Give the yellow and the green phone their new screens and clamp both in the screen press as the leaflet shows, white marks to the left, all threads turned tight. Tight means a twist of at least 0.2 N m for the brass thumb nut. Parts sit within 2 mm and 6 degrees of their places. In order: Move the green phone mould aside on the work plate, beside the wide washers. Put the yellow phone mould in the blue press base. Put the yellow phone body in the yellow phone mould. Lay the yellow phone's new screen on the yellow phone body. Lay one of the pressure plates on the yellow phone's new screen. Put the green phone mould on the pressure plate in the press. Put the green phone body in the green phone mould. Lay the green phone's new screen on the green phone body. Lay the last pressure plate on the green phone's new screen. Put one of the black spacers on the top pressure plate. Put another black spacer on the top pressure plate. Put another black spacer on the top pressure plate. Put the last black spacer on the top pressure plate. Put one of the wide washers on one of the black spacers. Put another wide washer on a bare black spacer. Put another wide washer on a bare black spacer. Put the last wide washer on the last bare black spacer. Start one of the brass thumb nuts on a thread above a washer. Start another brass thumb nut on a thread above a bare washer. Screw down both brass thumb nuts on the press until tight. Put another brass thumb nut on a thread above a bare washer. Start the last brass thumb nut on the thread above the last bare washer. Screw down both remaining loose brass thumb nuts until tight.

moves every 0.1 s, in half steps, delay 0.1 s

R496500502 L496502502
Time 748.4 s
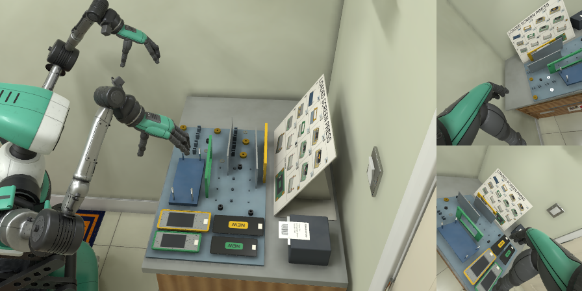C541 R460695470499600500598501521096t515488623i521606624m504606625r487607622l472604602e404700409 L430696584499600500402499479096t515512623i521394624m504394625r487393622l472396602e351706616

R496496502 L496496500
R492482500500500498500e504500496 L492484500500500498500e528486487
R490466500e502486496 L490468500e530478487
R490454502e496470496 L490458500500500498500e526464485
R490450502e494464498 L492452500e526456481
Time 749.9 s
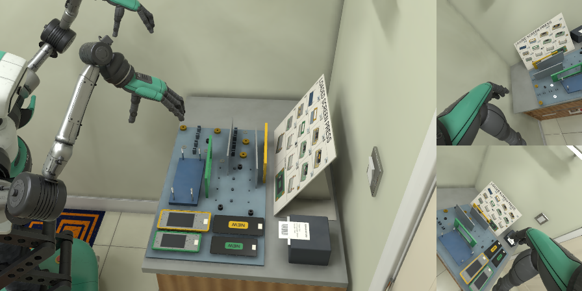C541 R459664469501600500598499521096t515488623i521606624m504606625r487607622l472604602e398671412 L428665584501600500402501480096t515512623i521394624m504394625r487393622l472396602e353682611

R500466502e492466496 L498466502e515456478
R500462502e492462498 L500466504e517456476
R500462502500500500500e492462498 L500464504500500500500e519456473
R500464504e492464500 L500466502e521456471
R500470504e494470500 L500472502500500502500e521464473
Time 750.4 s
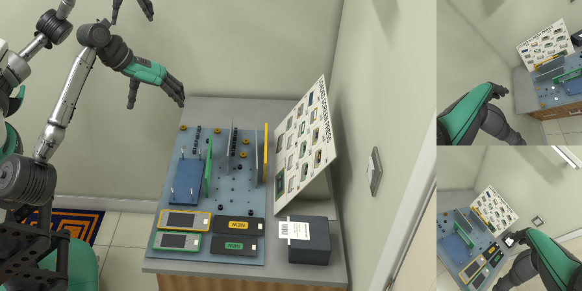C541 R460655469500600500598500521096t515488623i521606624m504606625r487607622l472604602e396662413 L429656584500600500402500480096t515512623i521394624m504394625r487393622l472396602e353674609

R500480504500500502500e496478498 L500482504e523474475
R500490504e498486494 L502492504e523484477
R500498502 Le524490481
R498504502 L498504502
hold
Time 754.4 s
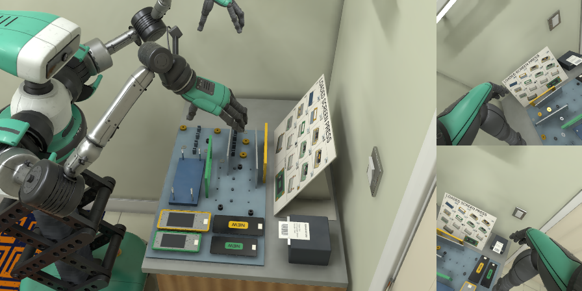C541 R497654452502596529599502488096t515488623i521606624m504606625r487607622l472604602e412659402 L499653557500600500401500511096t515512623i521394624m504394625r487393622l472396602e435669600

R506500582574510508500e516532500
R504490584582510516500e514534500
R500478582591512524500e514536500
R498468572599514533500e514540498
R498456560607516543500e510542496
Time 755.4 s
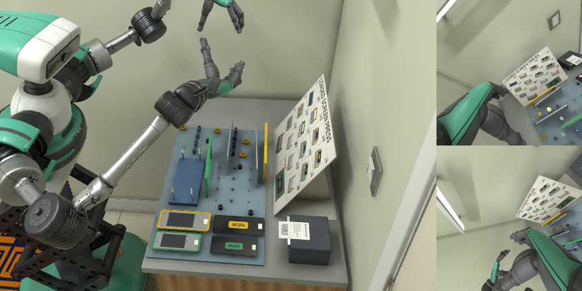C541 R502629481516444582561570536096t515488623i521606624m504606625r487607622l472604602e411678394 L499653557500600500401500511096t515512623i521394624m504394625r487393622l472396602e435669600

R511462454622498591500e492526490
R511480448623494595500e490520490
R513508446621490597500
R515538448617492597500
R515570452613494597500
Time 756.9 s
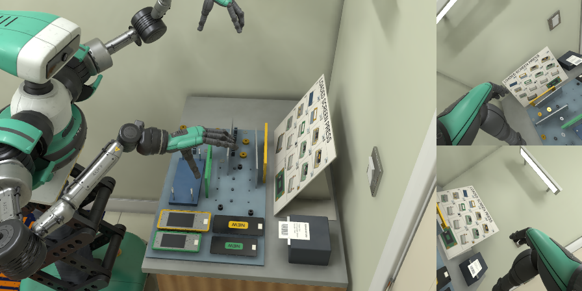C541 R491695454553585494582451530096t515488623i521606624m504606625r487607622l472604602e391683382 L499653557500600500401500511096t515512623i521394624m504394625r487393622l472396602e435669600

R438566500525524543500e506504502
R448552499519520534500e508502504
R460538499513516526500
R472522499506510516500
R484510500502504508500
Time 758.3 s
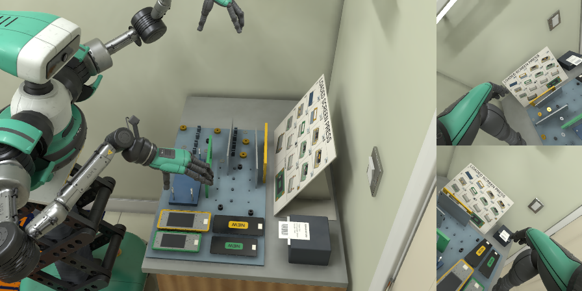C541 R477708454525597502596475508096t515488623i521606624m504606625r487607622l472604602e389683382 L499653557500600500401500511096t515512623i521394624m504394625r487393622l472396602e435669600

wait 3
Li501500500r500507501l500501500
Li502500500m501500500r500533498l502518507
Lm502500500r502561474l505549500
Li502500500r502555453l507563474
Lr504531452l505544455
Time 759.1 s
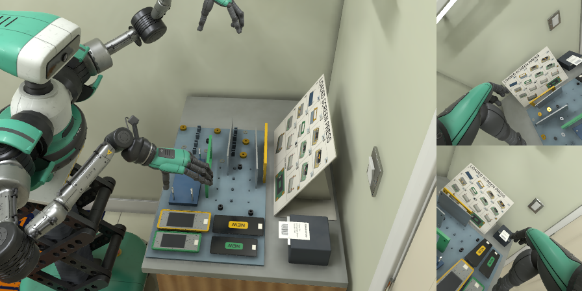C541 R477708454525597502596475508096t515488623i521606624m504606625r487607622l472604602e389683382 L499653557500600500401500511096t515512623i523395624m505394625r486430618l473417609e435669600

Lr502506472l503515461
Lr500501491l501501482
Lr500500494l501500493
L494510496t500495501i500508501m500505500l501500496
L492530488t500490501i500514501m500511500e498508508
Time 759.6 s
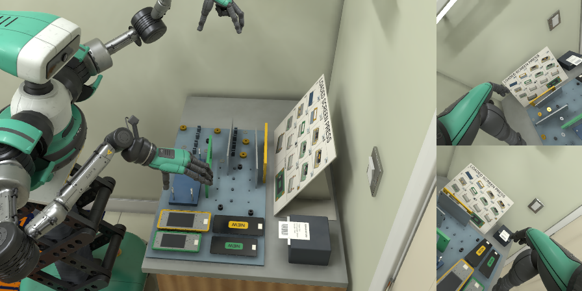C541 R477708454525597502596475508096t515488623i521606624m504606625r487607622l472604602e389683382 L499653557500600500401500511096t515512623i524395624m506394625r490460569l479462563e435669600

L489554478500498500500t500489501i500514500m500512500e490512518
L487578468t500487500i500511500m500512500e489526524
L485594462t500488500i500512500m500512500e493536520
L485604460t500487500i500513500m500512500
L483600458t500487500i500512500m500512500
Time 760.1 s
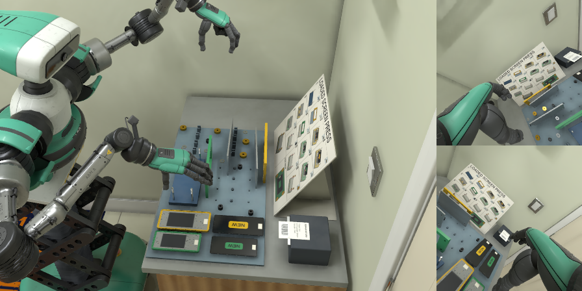C541 R476708454525597502597475508096t515488623i521606624m504606625r487607622l472604602e389683382 L497669551500600501400500510068t515496624i524414625m506411625r490460566l479461560e431674607

L483604458500498500500t500488500i500512500m500512500
L485600460t500490500i500512500m500512500
L485598460498496500500t500491500i500511500m500512500
L483600460t500491500i500505500m500511500
L483600460t500491500i500503500m500505500e508534492
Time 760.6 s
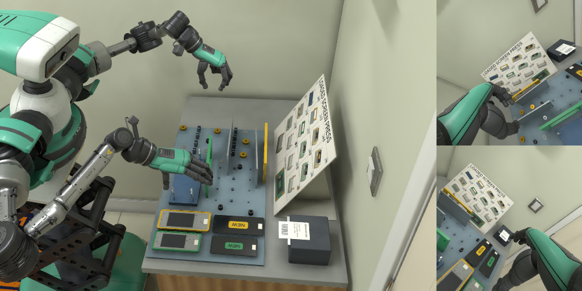C541 R476708454525597502596475508096t515488623i521606624m504606625r487607622l472604602e389683382 L493696540500600500400500508032t515479624i524434625m506430625r490460566l479461560e430686610

L485600460t500497500m500504500
L485600460t500496500
L485600460t500497499i500503499m500503499l500500499
L485600462t500499500i500501500m501500500
L485592466t500499500i500499500
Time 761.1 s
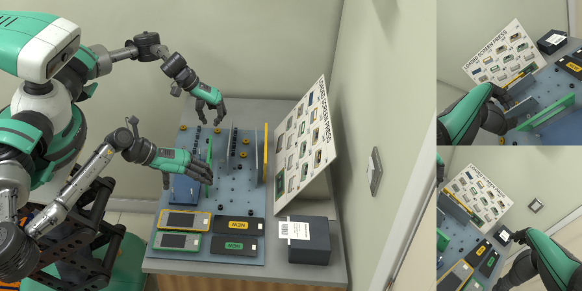C541 R477708454525597502596475508096t515488623i521606624m504606625r487607622l472604602e389683382 L490722529499600500400499507018t515470624i524437625m506437625r490460566l479461560e430695609

L487574474i500499500m500499500
L492548484i500499500
L496520494
hold
hold
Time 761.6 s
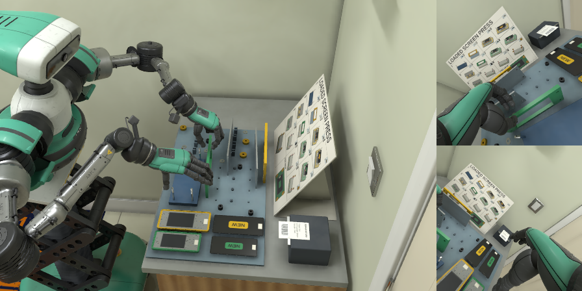C541 R477708454525597502596475508096t515488623i521606624m504606625r487607622l472604602e389683382 L487738523499600500400499507018t515469624i524437625m506437625r490460566l479461559e431702606

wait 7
L496502500
hold
hold
hold
hold
hold
hold
L496502500
hold
hold
hold
L498504500500498502500
L498510500500498504500
L498518500
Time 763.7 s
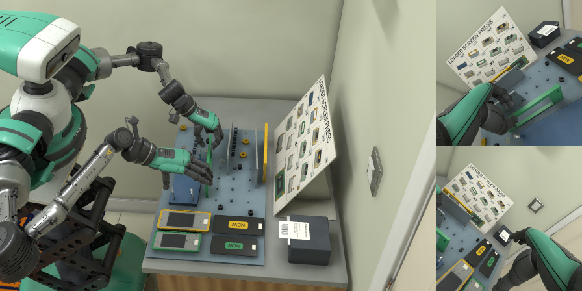C541 R476708454525597502596475508096t515488623i521606624m504606625r487607622l472604602e389683382 L487739524499600500400499507018t515469624i524437625m506437625r490460566l479461559e431702606

L498524498500500498500
L498526498
L498524500
L498518500
L496512500
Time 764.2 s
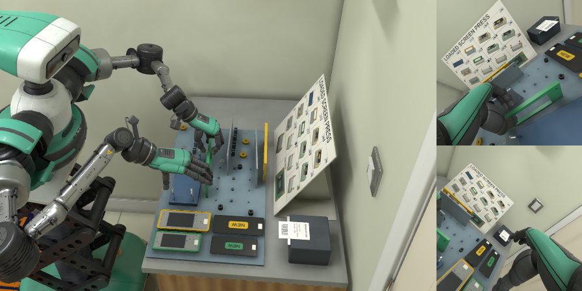C541 R476708454525597502596475508096t515488623i521606624m504606625r487607622l472604602e389683382 L488745523499600500400499506018t515469624i524437625m506437625r490460566l479461559e430705606

L496506500
hold
hold
Lt500495500i500505500m500504500
hold
Li500505500m500504500
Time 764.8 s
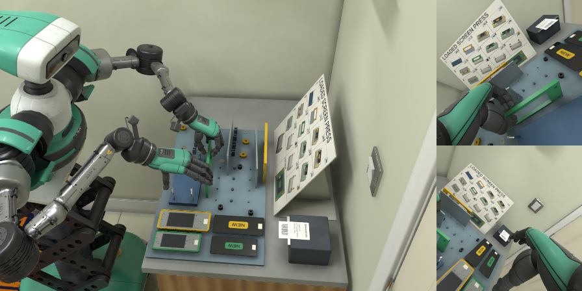C541 R477708454525597502596475508096t515488623i521606624m504606625r487607622l472604602e389683382 L487746523499600500400499506013t515467624i524439625m506438625r490460566l479461559e430705606

Lt500496500i500505500m500504500
Lt500496500i500505500m500504500
Lt500496500m500505500
Lt500501500i499500500m500502500
Lt500493498i499504499m500502499
L498494506t501486495i498506497m500504497r500500497l500499498
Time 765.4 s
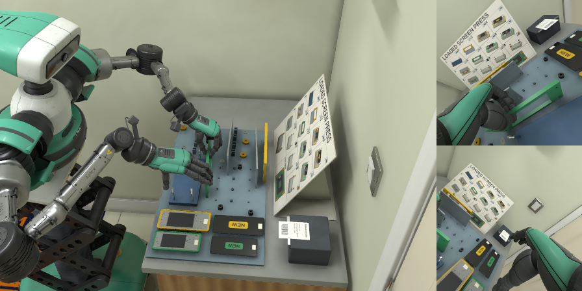C541 R476708454525597502596475508096t515488623i521606624m504606625r487607622l472604602e389683382 L487746523499600500400499506006t515465625i524444626m506444626r490460566l479461559e430705606

L500484514500498500500t501482493i498509496m500506496l501500497
L505474540500494500500i498508497r500500497l501499497
L508472568500492500500t502484494i499509497m499507497r500500497l501499498
L510476590500490500500r500500497l500500498
L511482594500490500500r500500497l500500498
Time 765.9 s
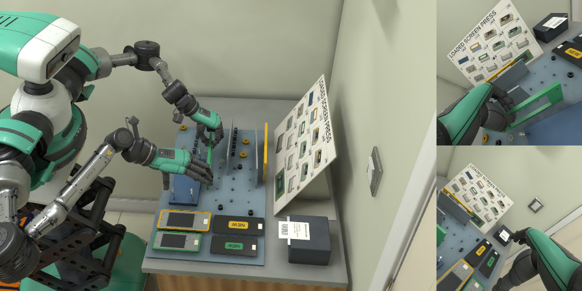C541 R477708454525597502596475508096t515488623i521606624m504606625r487607622l472604602e389683382 L489741531499600500400499503003t515462624i524444626m506443625r490460562l479460556e427703611

L508492578500492500500
L505502556500492500500r500499497l500499498
L501504528
hold
L498500500t502485495i497509497r500499498l500499498
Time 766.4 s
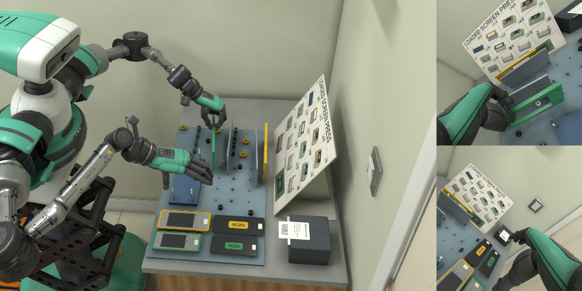C541 R476708454525597502596475508096t515488623i521606624m504606625r487607622l472604602e389683382 L491739549498600500400498495003t515462624i525444626m506443625r490459558l478459553e417699620

hold
hold
Lr499498499
hold
hold
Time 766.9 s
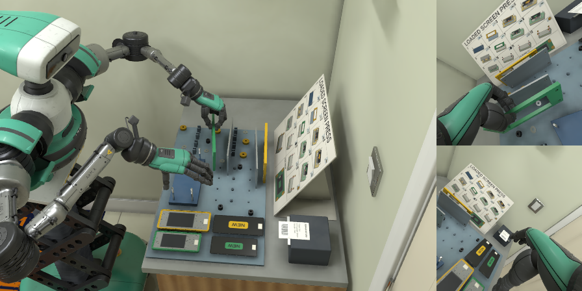C541 R477708454525597502596475508096t515488623i521606624m504606625r487607622l472604602e389683382 L492740549498600500400498495003t515463624i524444626m506444625r490458556l478458551e417699620

L496506500496500498500
L498514500492498496500
L498522500490498494500
L498526500492498494500
L498524502
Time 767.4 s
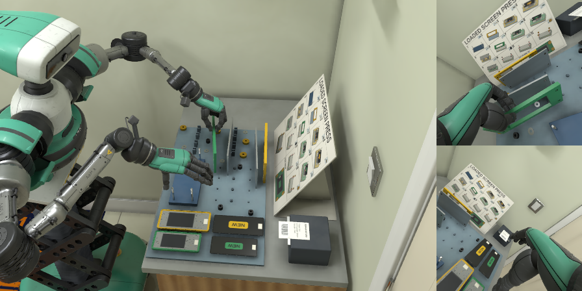C541 R477708454525597502596475508096t515488623i521606624m504606625r487607622l472604602e389683382 L492742548501600495400501495003t515463624i523444626m506444625r490457556l478458551e415700621

L498518500498500498500
L498514500
L496510500
hold
hold
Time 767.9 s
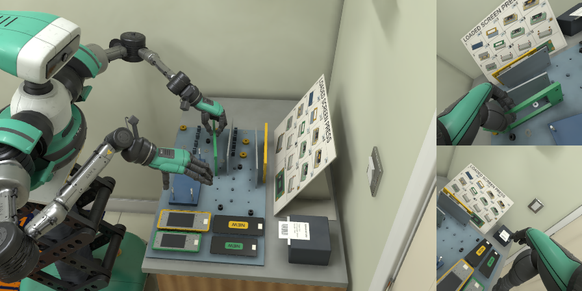C541 R476708454525597502596475508096t515488623i521606624m504606625r487607622l472604602e389683382 L492746548503600493400502494003t515463624i523444626m506444625r490457556l478458551e414701622

hold
L498506502500500502500t501492498i499505499m500503499
Lt500499500i500499500m500500501e516500490
Lt500501500m500499500
Lt500501500i500498500m500498500
Lt500502499i500498499m500498499
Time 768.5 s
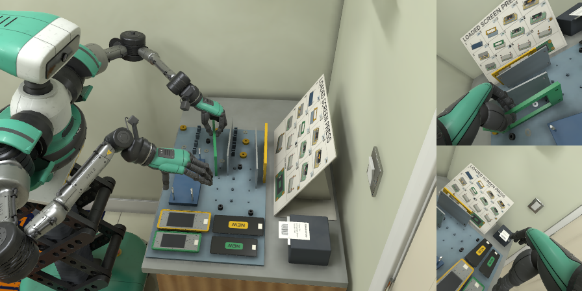C541 R476708454525597502596475508096t515488623i521606624m504606625r487607622l472604602e389683382 L492746548502600493400502494006t515464625i524443626m506443626r490457556l478458551e414700622

Lt500502500i500497500m500497500
L496490500t500505500i500494500m500495500r500501504l500501503
L500476500i500495500
L520460497500504500500r500502507l501502506
L546454495502506500500r500500504l501501503
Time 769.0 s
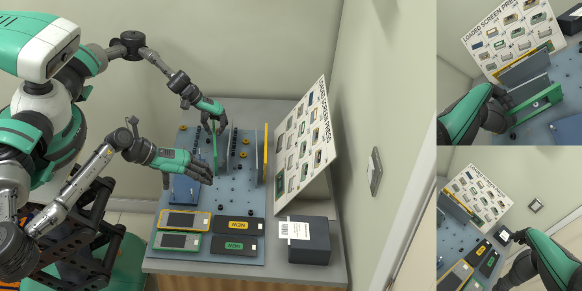C541 R476708454525597502596475508096t515488623i521606624m504606625r487607622l472604602e389683382 L492744548502600493400501494016t515469625i523438626m506438625r490458559l478459553e414699622

L574462490504508502500r500499503l500500503
L594474487504508502500r500500502l500500502
L604484485504508502500r500500502
L606492487504508500500e572500422
L604500487504510500500r500501501l501500501
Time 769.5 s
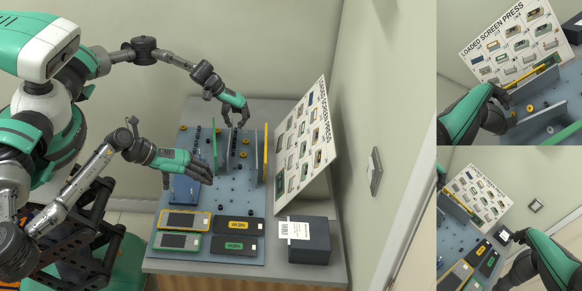C541 R477708454525597502596475508096t515488623i521606624m504606625r487607622l472604602e389683382 L513736546499600496400499501018t515470624i524437625m506437625r490459564l478460558e427700611

L600504489504510500500r500501501
L580514490504508500500
L554516493502506498500r500501501l500501501
L526512497
hold
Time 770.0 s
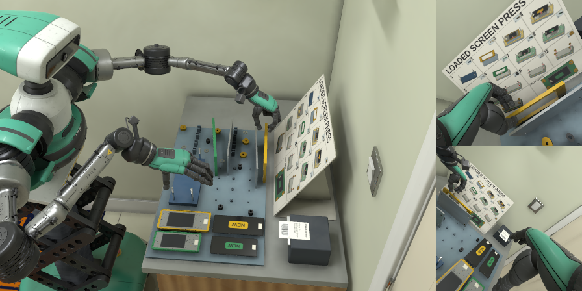C541 R477708454525597502597475508096t515488623i521606624m504606625r487607622l472604602e389683382 L536737543497600499400497509018t515470624i524437626m506437625r490460565l479461559e440699594

hold
hold
hold
hold
hold
hold
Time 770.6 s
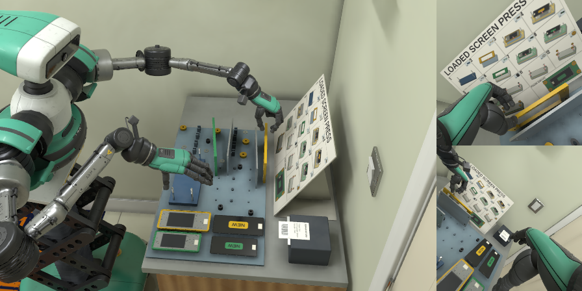C541 R477708454525597502596475508096t515488623i521606624m504606625r487607622l472604602e389683382 L538738543498600499400498509018t515470624i524437626m506437625r490460566l478461560e440699593

L496504500500502496500
L496510500502502494500
L496520502
L496526502500500502500
L496530500
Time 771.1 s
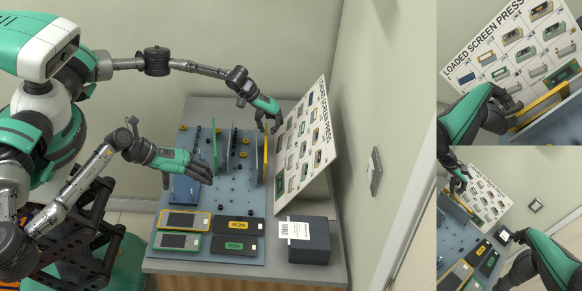C541 R476708454525597502596475508096t515488623i521606624m504606625r487607622l472604602e389683382 L538741543500600500400500510018t515470624i524437626m506437625r490460566l478461560e439701594

L496526498
L496520500
L496512502
hold
hold
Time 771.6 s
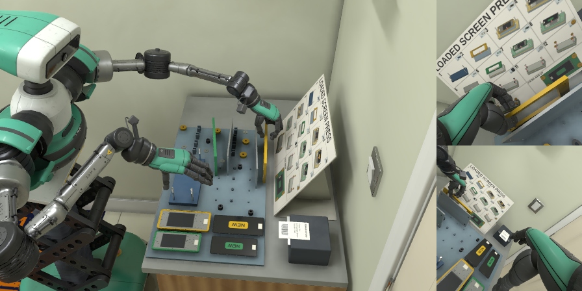C541 R476708454525597502596475508096t515488623i521606624m504606625r487607622l472604602e389683382 L538746543499600500401499510018t515470624i524437626m506437625r490460566l478461560e439702593

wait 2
Ri501500500r500492501l500498501
Ri502500500m501500500r500462496l502480507
Ri502500500m502500500r502437471l505448498
Rr502446450l507438471
Rr502473451l505458452
Rr501495473l502487461
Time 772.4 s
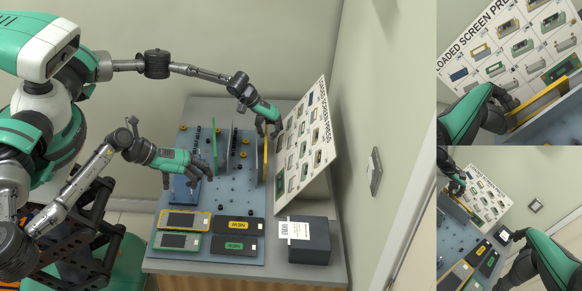C541 R476708454525597502596475508096t515488623i523606624m506606625r489545595l477552600e389683382 L538746543499600499401499510018t515470624i524437626m506437625r490460566l478461560e439702593

Rl500500484
Rr501500498l501500498
Rr500500498l501500498 Lt500494500i500505500m500504500
hold
Li500506500m500504500
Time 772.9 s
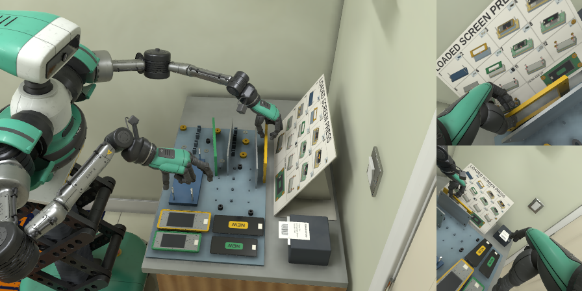C541 R477708454525597502596475508096t515488623i523606624m506606625r490540567l479539561e389683382 L538746543499600499401499510014t515467625i524439626m506439625r490460566l478461560e439702593

Rl500500499 Lt500495500i500506500m500504500
Lt500495500i500506500m500504500
Lt500500499i500501499m500504500
Lt500498499i500502499m501500500
Lt501491497i499505498m500502499r500500499l501500499
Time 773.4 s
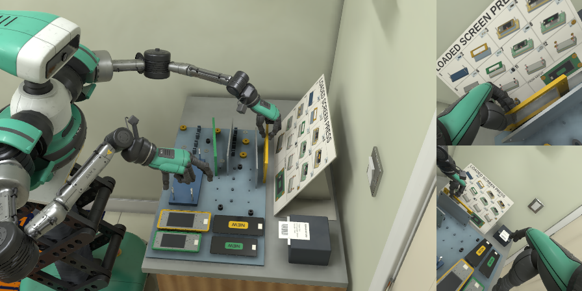C541 R476708454525597502596475508096t515488623i523606624m506606625r490540566l479539560e389683382 L538746543499600499401499510006t515465625i524444626m506444625r490460566l478461560e439702593

R500502506502500494500 L496492500t502484496i498508498m500504498r500500497l501500497
R502502518503500480500 L494478500t502481494i498510497m499507497
R507504538507500464500 L494450498r500500497l501500497
R514506562511498452500 L494420498500498500500m500507496r500500497l501499497e517464480
R518508582512496444500 L492396496
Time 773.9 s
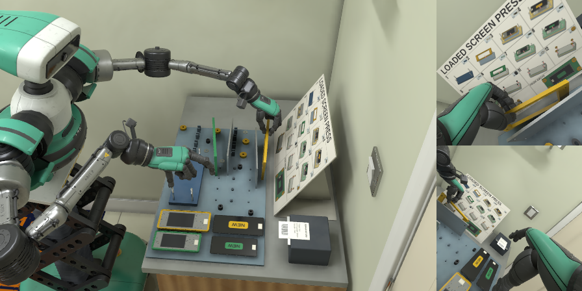C541 R479708459542590505590457507096t515488623i523606624m506606625r490540566l479539560e389685381 L538739543499600499400500510003t515462625i524444626m506443625r490460563l479461556e440701594

R522510591514496442500 L490388498500496500500r500500497l500500498
R525510597514496444500e583562552 L488386494500494500500m499507497r500499497l500500498
R527512597517496446500e584570564 L484386490500494502500
R527512597517498446500e580576576 L478386489500494502500
R529516595517498446500e574578586 L470392483500492500500r500499498l500499498
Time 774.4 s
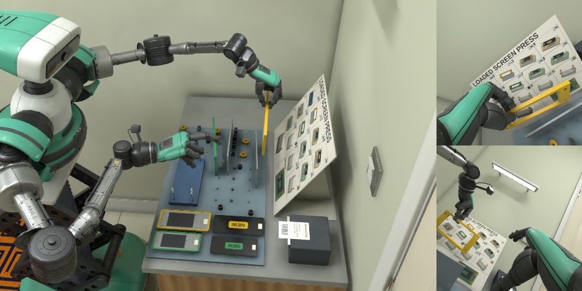C541 R489709486582553518555416499096t515488623i523606624m506606625r490540566l479539560e409703395 L535706541499600500400499505003t515462625i525445626m506443625r490459558l479460553e442686591

R529516595518498443500e565574594 L461396475500490500500
R526520591518496441500e557570605 L449406467500486500500
R522518577519496445500e543556599 L435430458500482500500i497510496r500499499l500499499
R513516554515498456500e530540579 L421466446500478500500
R505510530509498472500 L418508442500478500500
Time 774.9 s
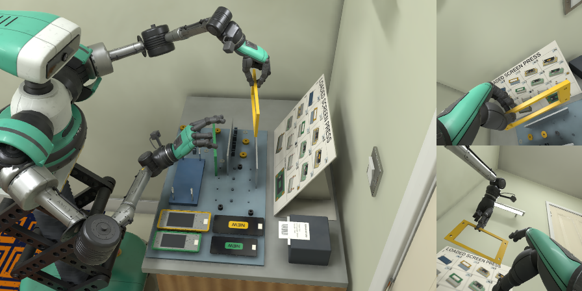C541 R496711506596510525514402486096t515488623i523606624m506606625r490540566l479539560e421717414 L523686533500600500400500493003t514462625i524445626m506443625r490458556l478459551e443677587

R500506512504498488500 L425550448500478502500t503483494r499499499l500499500
L441570460498480502500
L461568475498486502500e506528492
L480548489500492502500
L490524496
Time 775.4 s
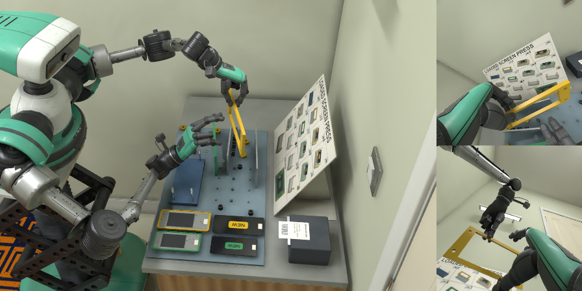C541 R497711509597501526505402483096t515488623i523606624m506606625r490540566l479539560e423719420 L508698523500600500403500476003t514462625i524445626m506443625r490457556l478458551e444681587

R496502500
hold
hold
hold
hold
hold
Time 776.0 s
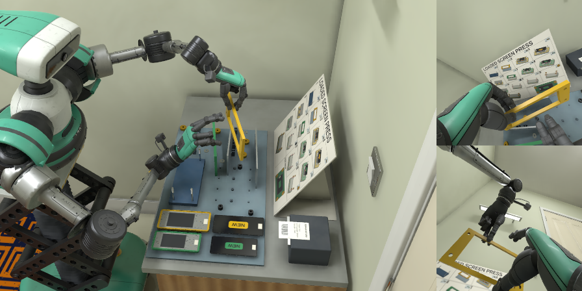C541 R497711509597501526505402483096t515488623i523606624m506606625r490540566l479539560e423719420 L508699522499600500403499475003t514462625i524445626m506443625r490457556l478458551e444682587

R500500506502502502500
R504500512506504502500
R510502518510504504500
R515504520510506506500
R521502519510506506500
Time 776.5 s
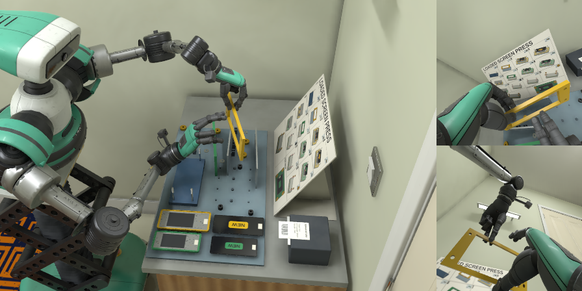C541 R499712512597502523508403477096t515488623i523606624m506606625r490540566l479539560e424722426 L508699522499600500403499475003t514462625i524445626m506443625r490457556l478458551e444682587

R524500517508504504500
R528502513
R528502509
R520500503
R510500502
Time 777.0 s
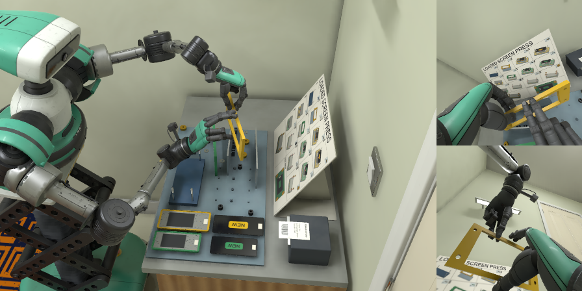C541 R507712515598503521509404473096t515488623i523606624m506606625r490540566l479539560e426722432 L508699522499600500403499475003t514462625i524445626m506443625r490457556l478458551e444682587

hold
hold
hold
R496500500500500502500t500505501i501492501m500495500
hold
Rt500504501i500493501m500495500
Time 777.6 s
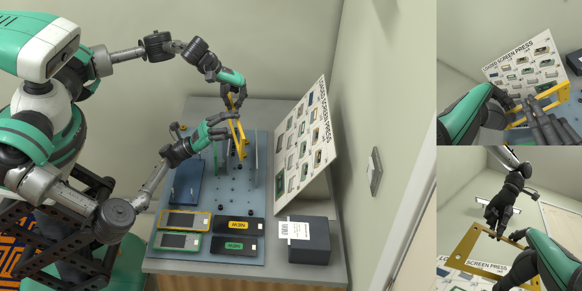C541 R508712515598504521510404473096t515490624i524601625m506604625r490540566l479539560e426722433 L508699522499600500403499476003t514462625i524445626m506443625r490457556l478458551e444682587

R498502500t500507500i500495500m500495500
Rt500502500i500499500m500495500
Rt500505501i500498500m500498500
Rt500513503i499494502m500494501r500501498l500501498
R496500500500500498500t500523503i499489502m500490501r500500497l501500497
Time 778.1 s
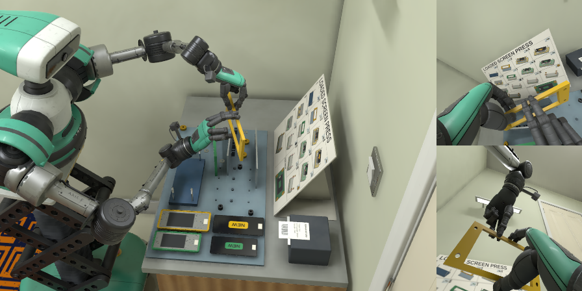C541 R508712515598504521510404473091t516493624i524598625m506601625r490540566l479539560e426722433 L508699522499600500403499476003t515462625i524445626m506443625r490457556l478458551e444682587

Rt500526503i499487502m500487501r500500497l501500497
Rt500525502m500487500r500500497l501500497
Ri499487501r500500497
Rr500500497l500500498
Rr500500497l500500498
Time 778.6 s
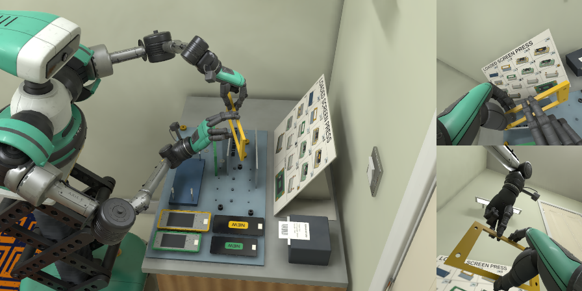C541 R508712515598504521509404473089t515495625i524597626m506600625r490540561l479539555e426722433 L508699522499600500403499476003t515462625i524445626m506443625r490457556l478458551e444682587

hold
Rr500501497l500501498 Lt503487496i499507498m500505498
Lt501496499i500502499m500502499
Lt500501500i500499500m500499500
R496500500500500502500r500501499l500501498 Lt500501500
Lt500501500i499498500m500498500
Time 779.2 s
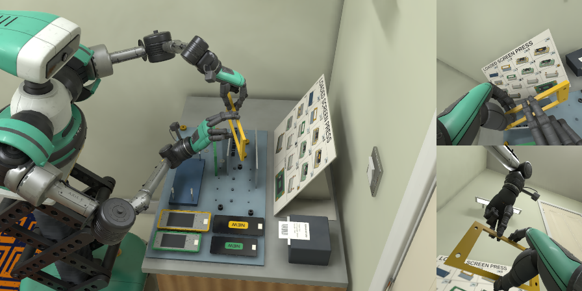C541 R508712515598504521509404473089t515495625i524597625m506600625r490540557l478540553e426722433 L508699522499600500403499476006t515464625i524443626m506442625r490457556l478458551e444682587

R496500500500500500500 Lt500502500i499498500m500497500
R498502500500500498500t501524502r499502499l500501499 Lt500506500i500493500m500494500r500501501l500501501
Lt500508499i500492499m500492500r500501502l500500503
R496500500 Lt500506499m500495500r500502506l500501504
Lm500498500r500501504l501502506
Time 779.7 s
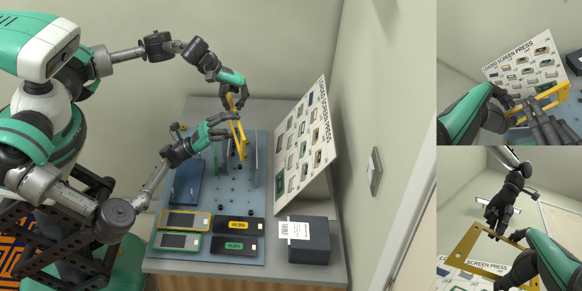C541 R508712515598504521510404473089t515495625i524597625m506600625r490543556l478542550e426722433 L508699522499600500403499475020t515471625i523436626m506435625r490458557l478458553e444682587

Li500499500
Lr500500502l501501502
R496500500500500502500 L498500500l500500502
R490504500496502514500e504494498 L498490500t500499500r500500502
R480510499491504528500 L496478500r500500502
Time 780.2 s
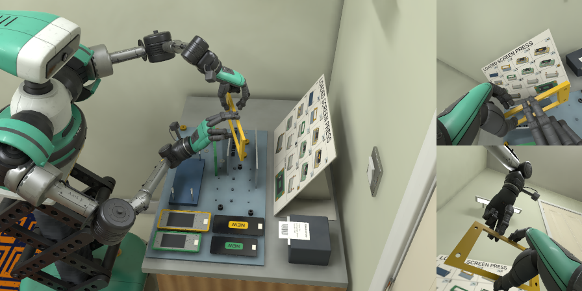C541 R507712515598506521511404473089t515495625i524597625m506600625r490543556l478542550e426722433 L508699522499600500403499475023t515472624i523434625m506434625r490459562l478460558e444682587

R464518497487508546500 L494470502r500500502l501500501
R448528497484510560500e494504486 L494472510500504500500r500500502
R438538498484510566500e496502496 L495502530500510500500r500500502
R434544498486510566500e498506508 L497538550500514500500
R434548498488510568500e498512518 L498568564500516500500
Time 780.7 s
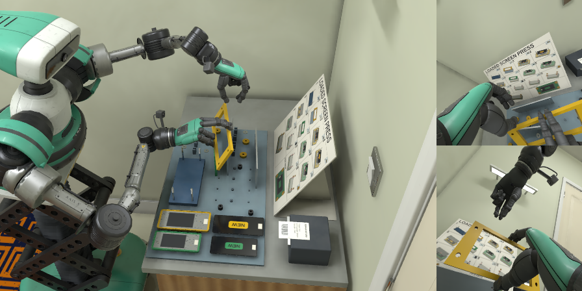C541 R494722513581558509559421483089t515495625i524597625m506600625r490543556l478542550e424723429 L508697528499600500402499482022t515471624i523434625m506434625r490459565l479460559e441682592

R434552498490510570500e501514526 L498580570500516500500
R434554496492510570500e501516532 L496580572498514500500
R436554494496510570500e499518536 L496580570498514500500
R442554494498512570500e495520536 L496580570500514500500
R452550493500512568500e495518536 L496580570500514500500
